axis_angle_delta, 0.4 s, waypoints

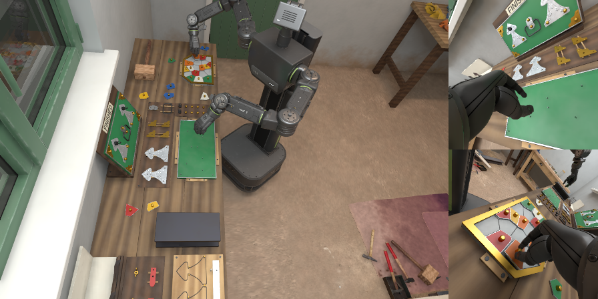R 143 -532 41, 0 0 -100, 50 87 0, 1, tips 12 30 105, 13 49 106, 6 37 54, -9 35 48, -18 35 44. L 577 23 141, 0 0 -100, -98 18 0, 10, tips 13 -24 105, 13 -56 105, 5 -36 62, -8 -34 56, -18 -33 50. Base. Camera 1183 661 1251, -46 -36 -81, -73 67 11

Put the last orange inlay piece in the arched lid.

right position: 0.0 0.1 -0.1; rotation: 0.25 -0.10 0.96 0.8; gripper: 0.0; thumb: 0.1 0.9 -0.3; index: 0.1 -0.7 -0.3; ring: 0.0 0.0 0.0; little: 0.0 0.0 0.0
left position: 0.0 0.1 0.1; gripper: 1.0; thumb: 0.0 0.0 0.0; index: 0.0 0.0 0.0; middle: 0.0 0.0 0.0; ring: 0.0 0.0 0.0; little: 0.0 0.0 0.0
base: 0.0 0.0 0.0
